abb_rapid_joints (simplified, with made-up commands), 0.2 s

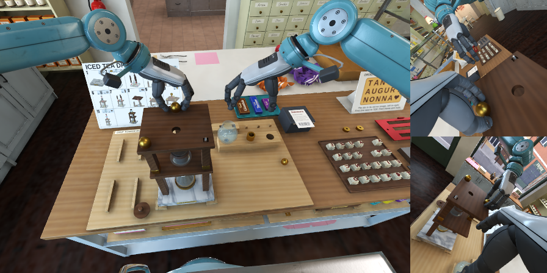R joints 78 49 -62 102 98 -73 -25, 466 -159 1122, 0 1 -100, 26 97 0, 90, tips 15 -7 124, 23 96 127, 7 100 125. L joints 101 29 -98 86 114 -52 -30, 503 39 1105, 1 -1 -100, -17 98 -1, 32, tips 15 -24 124, 24 -70 125, 7 -70 125. Torso joints 387. Base. Camera 119 -7 1438, 63 -6 -78, -10 -100 0
T_ROB_R: MoveAbsJ [77.7,48.7,-62.2,102.0,98.2,-73.2,-25.3], v10, fine, tool0;
T_ROB_R: g_MoveTo 90.0;
T_ROB_R: Set_thumb [14.7,-6.8,124.0];
T_ROB_R: Set_index [23.2,96.5,127.0];
T_ROB_R: Set_middle [6.7,99.9,125.0];
T_ROB_L: MoveAbsJ [100.9,29.0,-98.0,86.1,114.1,-51.9,-30.4], v10, fine, tool0;
T_ROB_L: g_MoveTo 31.6;
T_ROB_L: Set_thumb [14.9,-23.8,124.1];
T_ROB_L: Set_index [23.9,-70.2,125.4];
T_ROB_L: Set_middle [6.5,-70.5,125.4];
Set_torso [387.5];
Set_base [0.0,0.0,0.0];

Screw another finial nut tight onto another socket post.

T_ROB_R: MoveAbsJ [77.7,48.6,-62.2,101.9,98.2,-73.3,-25.3], v10, fine, tool0;
T_ROB_R: g_MoveTo 90.3;
T_ROB_R: Set_thumb [14.8,-6.3,124.3];
T_ROB_R: Set_index [24.3,100.2,125.1];
T_ROB_R: Set_middle [6.7,99.7,125.0];
T_ROB_L: MoveAbsJ [108.8,30.5,-108.1,96.5,100.0,-40.3,2.5], v300, fine, tool0;
T_ROB_L: g_MoveTo 31.4;
T_ROB_L: Set_thumb [15.0,-22.9,124.1];
T_ROB_L: Set_index [23.7,-70.5,125.3];
T_ROB_L: Set_middle [6.5,-70.6,125.4];
